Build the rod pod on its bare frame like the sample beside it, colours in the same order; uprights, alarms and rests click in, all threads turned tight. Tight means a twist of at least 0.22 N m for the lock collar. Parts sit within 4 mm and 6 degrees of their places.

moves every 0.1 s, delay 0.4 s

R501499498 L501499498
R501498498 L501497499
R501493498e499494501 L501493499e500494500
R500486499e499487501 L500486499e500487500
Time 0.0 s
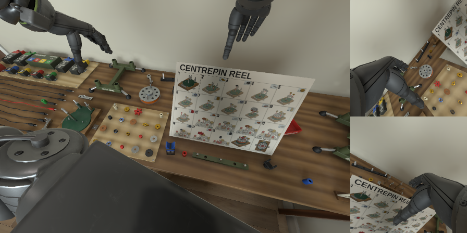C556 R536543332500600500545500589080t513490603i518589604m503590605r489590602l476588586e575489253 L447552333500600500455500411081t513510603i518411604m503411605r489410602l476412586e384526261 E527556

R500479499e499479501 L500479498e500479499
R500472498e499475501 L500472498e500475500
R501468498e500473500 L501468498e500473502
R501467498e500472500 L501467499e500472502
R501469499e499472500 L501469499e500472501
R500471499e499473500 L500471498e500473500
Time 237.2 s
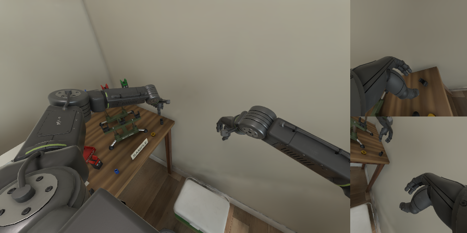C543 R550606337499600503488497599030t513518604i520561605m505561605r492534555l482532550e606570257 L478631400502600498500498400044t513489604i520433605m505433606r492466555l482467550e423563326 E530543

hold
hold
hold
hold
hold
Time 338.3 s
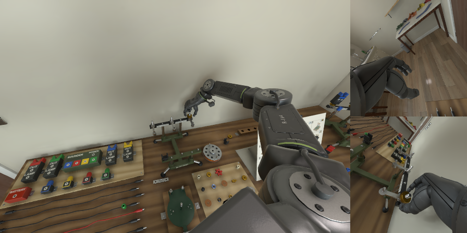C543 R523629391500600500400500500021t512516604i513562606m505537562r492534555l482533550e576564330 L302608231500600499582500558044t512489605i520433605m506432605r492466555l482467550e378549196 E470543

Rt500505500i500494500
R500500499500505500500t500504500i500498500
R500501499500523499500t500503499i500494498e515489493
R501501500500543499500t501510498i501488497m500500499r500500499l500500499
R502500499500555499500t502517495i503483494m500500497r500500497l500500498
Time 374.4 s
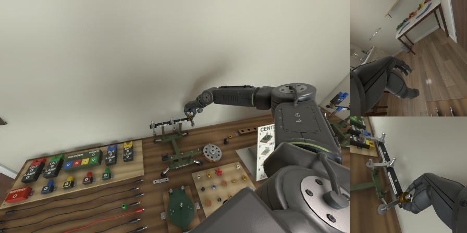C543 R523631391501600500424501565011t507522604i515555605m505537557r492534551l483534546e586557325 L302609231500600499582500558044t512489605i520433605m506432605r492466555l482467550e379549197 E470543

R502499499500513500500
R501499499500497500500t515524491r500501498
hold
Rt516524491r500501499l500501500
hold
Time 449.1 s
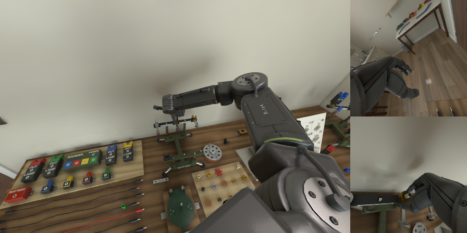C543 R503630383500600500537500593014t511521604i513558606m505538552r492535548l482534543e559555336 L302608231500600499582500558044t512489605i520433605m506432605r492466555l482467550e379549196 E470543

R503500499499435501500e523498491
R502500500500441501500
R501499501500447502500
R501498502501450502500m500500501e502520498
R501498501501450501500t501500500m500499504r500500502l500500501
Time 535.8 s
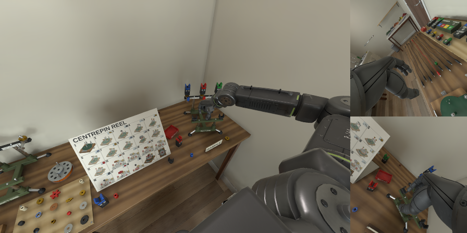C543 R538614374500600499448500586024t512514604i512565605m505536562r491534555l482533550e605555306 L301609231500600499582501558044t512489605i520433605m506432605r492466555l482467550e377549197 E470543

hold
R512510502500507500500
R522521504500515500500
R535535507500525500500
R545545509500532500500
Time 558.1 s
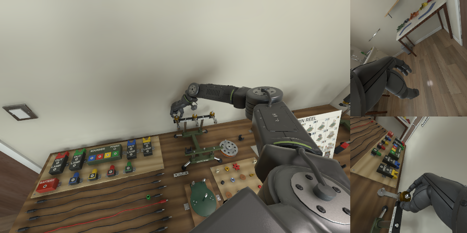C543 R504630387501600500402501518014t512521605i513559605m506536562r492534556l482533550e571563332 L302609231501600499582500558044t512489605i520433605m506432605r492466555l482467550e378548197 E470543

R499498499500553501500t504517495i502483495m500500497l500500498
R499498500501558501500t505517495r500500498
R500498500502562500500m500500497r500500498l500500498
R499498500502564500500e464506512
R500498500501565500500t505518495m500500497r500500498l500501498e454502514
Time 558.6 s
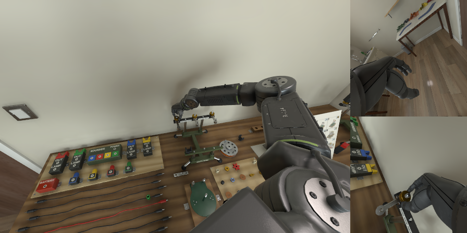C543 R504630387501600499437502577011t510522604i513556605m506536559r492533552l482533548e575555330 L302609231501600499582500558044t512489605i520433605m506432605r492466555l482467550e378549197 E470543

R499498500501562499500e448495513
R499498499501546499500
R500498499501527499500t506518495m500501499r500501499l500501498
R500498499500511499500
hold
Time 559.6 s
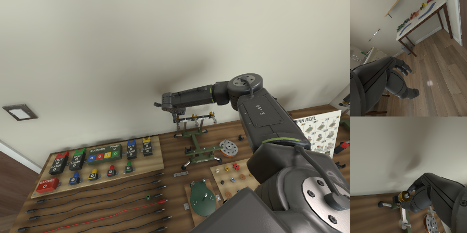C543 R504630387500600500547500588012t511522604i512556605m506537553r492534548l482535543e556556336 L302609231500600499582500558044t512489605i520433605m506432605r492466555l482467550e378549197 E470543

Rt507518495r500501499
R500499500t504512497i501489497
Rt500503499i500497499r500500501
R499498500499500500500t499499500i500501500r500499501e495496501
R499499500499499500500t500499500i500501500
R500499500499492500500t500498500i500502500
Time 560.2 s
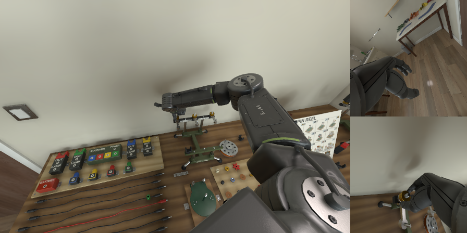C543 R504630387500600501547499588012t512522604i512556605m506538553r491535547l482535543e557556336 L302609231500600499582500558044t512489605i520433605m506432605r492466555l482467550e378549197 E470543

R501500499499474500500t501498500
R502499499500454500500t501496500i501504500m500499502r500500501l500500501e534496493
R503499499500440500500t501497500m500499505r500498502l501498502
R503499499500434500500i500502500r500499505l500498504e539493489 Le500499503
R503500498500433500500m499500505r500500504l500499503
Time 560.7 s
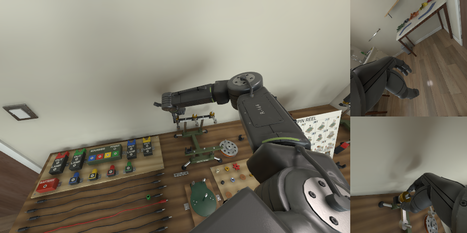C543 R503630387500600500545500589016t511520605i512559605m506538553r491535548l482535543e556555336 L302609231501600499582500558044t512489605i520433605m506432605r492466555l482467550e379549197 E470543

R502500499500434501500m499500505r500500502e523497491
R501499500500440501500r500500502l500500501e516506494
R501498501501446502500m500500502l500500501
R501498502501450502500m500500501r500500502l500500501
R501498501501450502500l501500501
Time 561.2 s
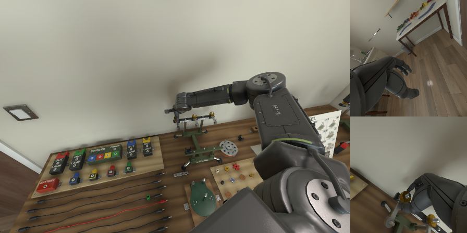C543 R503630387501600499470501596021t512516604i512562605m506537558r492533552l482533546e570553333 L302609231500600499582500558044t512489605i520433605m506432605r492466555l482467550e378549197 E470543

R501498500500444502500m500500501r500500501l501500501
R500498499500443502500l500500501
R499499498500457503500l500500501
R499499498500476503500l500500501
hold
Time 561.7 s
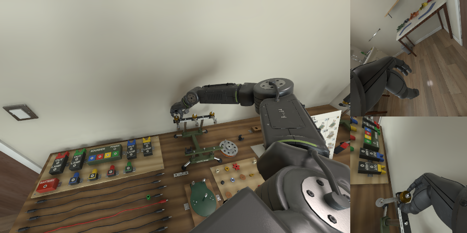C543 R504630387502600499412502547021t512516604i512563605m505537562r492533554l482533548e575558331 L302609231500600499582500558044t512489605i520433605m506432605r492466555l482467550e378549197 E470543

hold
hold
Rt500501500i500499500l500500501
Rt500505500i500495500
R500500499501501499500t501505500
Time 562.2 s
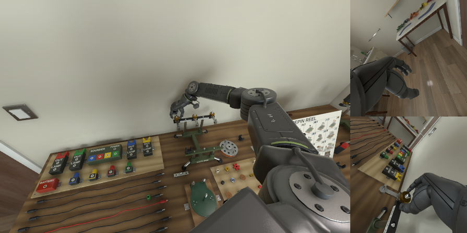C543 R504630387499600500400499495021t512516604i512563605m505537562r492533555l482533549e568565332 L302609231501600499582500558044t512489605i520433605m506432605r492466555l482467550e379549196 E470543

Rt500505500i500494500
R501499499501505499500t500502500i500494500
R502499499500522499500t501503499i501496499e513489497
R502500499500542499500t501510497i501490497m500500498r500501499l501500498
R502500499500552500500t502517495i502484495m500500497r500500497
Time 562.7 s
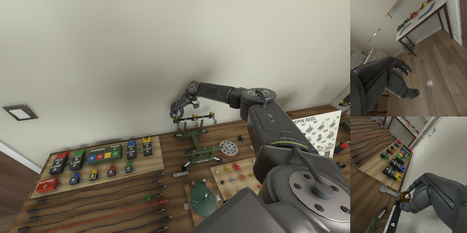C543 R503630387500600500400500495015t512520604i513559606m505537562r492533555l482533550e568565333 L302609231501600499582500558044t512489605i520433605m506432605r492466555l482467550e378549197 E470543

R501499498501553501500t502517495i502483494
R501499498501550502500i503482494m500500497r500500498l500500498
R500499498501549502500r500500498e501487501
R500499499501552502500m500500497r500500498l501500498
R500499500501558501500t504517496i502483495r500500498
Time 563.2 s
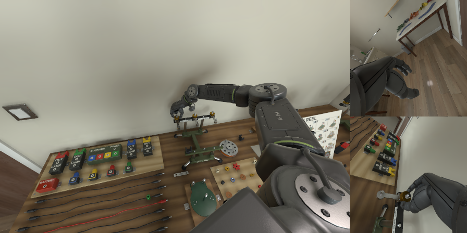C543 R504630387503600500405503531012t512522604i513557605m505537561r492534554l482533549e573560331 L302609231501600499582500558044t512489605i520433605m506432605r492466555l482467550e379549197 E470543

R500498501502563501500m500500497r500500498l500500498e476506509
R500498501502566500500
R501498500502568500500t506517495m500500498r500501498l500500498e455501514
R501499500501567500500e446498514
R501499499501553500500m500501498l500501499
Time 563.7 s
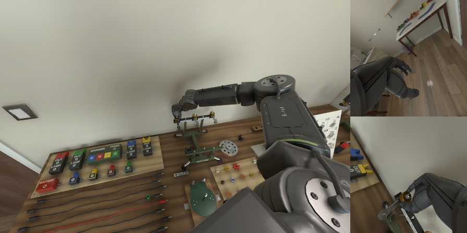C543 R503630387501600499449502586012t510522604i514556605m505537556r492533551l483533546e574555331 L302609231500600499582500558044t512489605i520433605m506432605r492466555l482467550e378549197 E470543

R500498499501532499500e468496506
Rr500501499l500501499
hold
hold
hold
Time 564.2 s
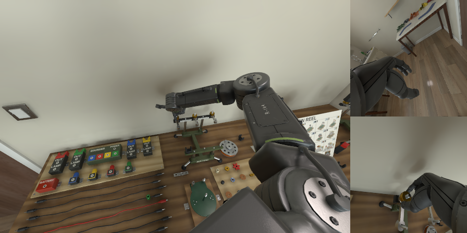C543 R503630387500600500536500593012t511522604i514556605m505537553r492534548l482533544e559555336 L302609231500600499582500558044t512489605i520433605m506432605r492466555l482467550e379549197 E470543

R501499499t505517495r499501499l500501500
hold
hold
R501498498
hold
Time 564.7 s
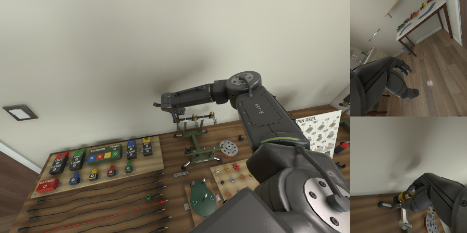C543 R503630387501600500547499588012t512522604i514556605m505538552r492535547l482534543e555554336 L302609231500600499582500558044t512489605i520433605m506432605r492466555l482467550e378549196 E470543

hold
hold
Rt503511497i501489497
R501499499500496500500t501503499i500497499
R501499499500478500500t500499500i500501500
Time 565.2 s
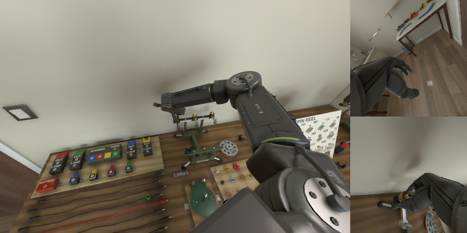C543 R503630387501600500547499588012t513522604i514557605m505538552r491536547l481535543e555554336 L302609231500600499582500558044t512489605i520433605m506432605r492466555l482467550e378549196 E470543

R501499499500458500500t500498500i500501500
R502499499499442500500t500498500i500501500e541493490
R503500499499435500500t500498500i501502500
R503500499499433501500t500496500i501504500
R502500498499433501500i500503500e528501490
R502499500500438501500t500498500i500501500e519503492
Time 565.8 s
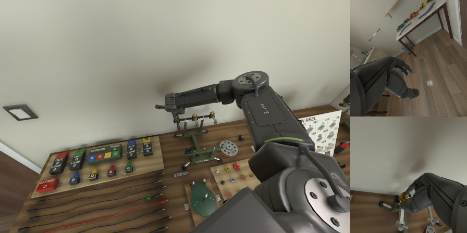C543 R503630387501600500522499598015t513520604i513559606m505538552r491536547l481535543e560554335 L302609231501600499582500558044t512489605i520433605m506432605r492466555l482467550e379549197 E470543

R502498501501445501500t500499500i499500500m500499504r500499503l501498502e510510496
R501498502501450502500m500499506l500499502
R501498501500451502500m500499506r501497504l501498503
R501499500500446501500m500500505r500499505l500499504
R501499499500441502500m500500504
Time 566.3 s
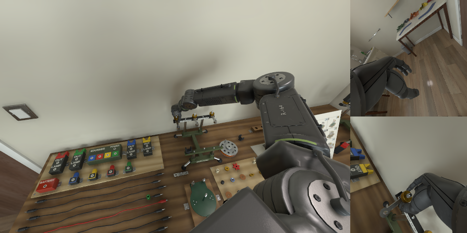C543 R503630386502600499435503576021t513517604i514563606m505538553r491536547l482535543e573552331 L302609231501600499582500558044t512489605i520433605m506432605r492466555l482467550e378549197 E470543

R499499498500453503500l500500503
R499498498500472503500r500500502
Rm500500501
Rl501500501
R502500498500499500500r500500501
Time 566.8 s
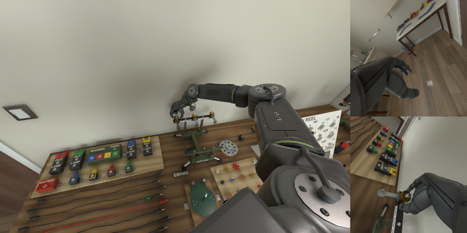C543 R504630387503600500401502512020t513516604i513563606m505536561r491534553l482533548e572561332 L302609231500600499582500558044t512489605i520433605m506432605r492466555l482467550e378549197 E470543

hold
hold
hold
hold
R501499500500501500500t500502500i500496499
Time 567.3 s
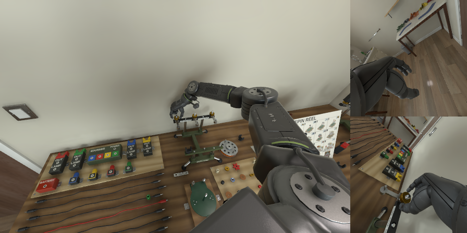C543 R503629387500600500400500496020t513516604i513563606m505536562r492534555l482533550e568565333 L302609231500600499582500558044t512489605i520433605m506432605r492466555l482467550e378549197 E470543

Rt500505500i500494499
R501500501500502500500i500495500
R501500500500505500500t500504500i500496500
R501500500500522499500t500504500i500501500
R502500500500541499500t500505499i500495499r500500499e520479495
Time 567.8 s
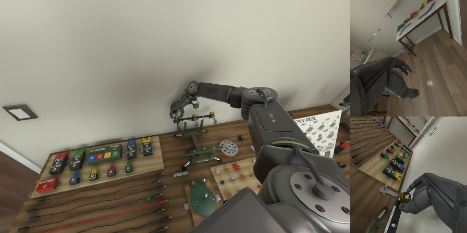C543 R503630387500600500400500496018t513517604i513561605m505536562r492534556l482533550e568565333 L302609231501600499582500558044t512489605i520433605m506432605r492466555l482467550e378549197 E470543

R501500500501552500500t501511497i501488497m500500498r500500498l500500498
R501499498501553501500t502516495i502481494m500500497r500500497
R500499497501550502500i502483495e506478499
R500499497500548502500t503516495i503482494m500500497r500500498l501500498
R499499498500552501500i503483495r500500498
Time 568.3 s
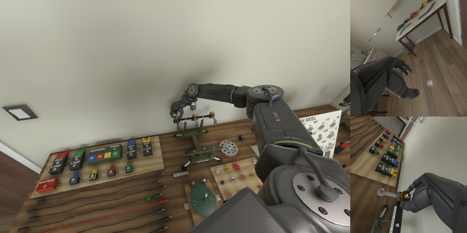C543 R504630387502600500403502524013t512522604i513558605m505536562r492534555l482533550e571563332 L302609231501600499582500558044t512489605i520433605m506432605r492466555l482467550e378549196 E470543

R499498500501558501500t504517495m500500497r500500498l501500498
R499498500502564500500t505517495r500500498l500500498
R499498501502567500500
R499498500502568500500t506517495m500500498r500500498l500500498e456503513
R499498500502567500500e445497514
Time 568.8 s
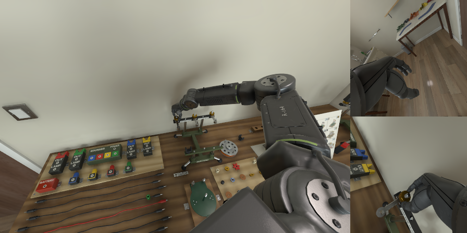C543 R504630387501600498443502582011t510523604i513556605m505537558r492534552l483533547e574554331 L302609231500600499582500558044t512489605i520433605m506432605r492466555l482467550e378549197 E470543

R499498499501552499500
R499498499501532499500t507517495m500501498r500501499l500501499e468496506
hold
hold
hold
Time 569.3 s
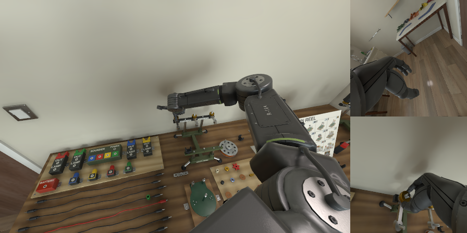C543 R503631387500600500531501595011t510522604i513556605m505537555r492533549l482533544e562556335 L302609231500600499582500558044t512489605i520433605m506432605r492466555l482467550e378549197 E470543

Rt508518495r500501499l500501499
R500500499500500500500
hold
hold
R500499500r499501499
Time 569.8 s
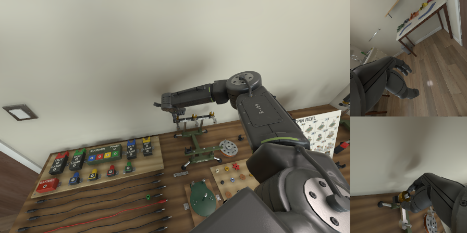C543 R503630387500600500548500588012t510522604i513556605m505538553r492534548l482534543e555554336 L302609231500600499582500558044t512489605i520433605m506432605r492466555l482467550e378549197 E470543

Rt505513496i501488496
Rt501505499i500496499r500500501
R499498500499497500500t500499500i500501500r501499501
R499498500499479499500t500499500i501501500
R500498500499458499500t501498500i501501500e529494494
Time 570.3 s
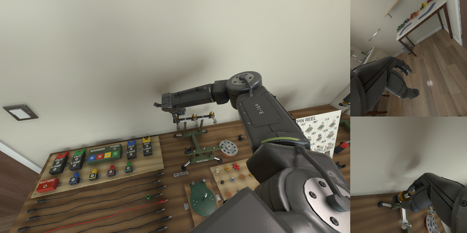C543 R504630387500600501548499588012t512522604i513556605m505538553r492536547l482535542e555555336 L302609232500600499582500558044t512489605i520433605m506432605r492466555l482467550e378549197 E470543

R501499499499441500500t501498500i501502500
R502499498499434500500t501497500i500504500
R503499498499433501500i500503500
R503500498499434501500m500499504r500499502l500499503
R502500500500439501500t501499500m500499506r499499505
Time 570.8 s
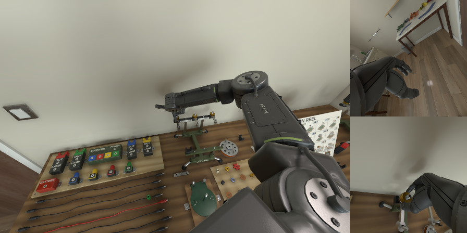C543 R503630387501600500522500597016t511519604i513558605m505538553r492535548l482535542e560554335 L302609231501600499582500558044t512489605i520433605m506432605r492466555l482467550e379549197 E470543

R501499502501445501500m500499506l500498505
R501498503501449502500m500500504e505521498 Le500500502
R501498502501450502500m500500503r500500502l501499503
R501498500500444502500i499500500r500500502
R501498499500441502500m500500502
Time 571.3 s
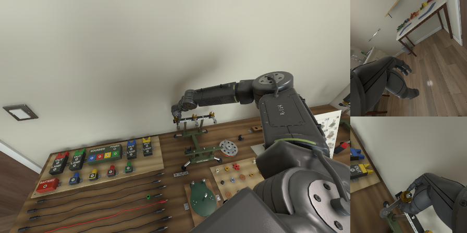C543 R503631386502600498436503577020t512517604i513562605m505536558r492534551l482534545e573552332 L302609231500600499582500558044t512489605i520433605m506432605r492466555l482467550e378549197 E470543

R500498498500454503500r500500502l500500501
hold
hold
hold
hold
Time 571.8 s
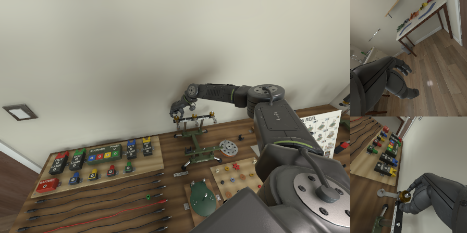C543 R503630387502600500401502512020t512517604i512562605m505536562r492534554l482533549e571562332 L302609231500600499582500558044t512489605i520433605m506432605r492466555l482467550e378549197 E470543

hold
hold
hold
R501500500
R501500500
